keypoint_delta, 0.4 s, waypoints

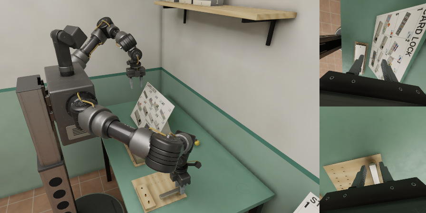R 100 832 719, 4 100 2, 41 0 -91, 38. L -145 548 1276, 0 100 0, 93 0 37, 50. Base. Camera 874, 0 48 88, 100 -1 0

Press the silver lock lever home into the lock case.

R500500500516501465485501534 L500500500 B500500500
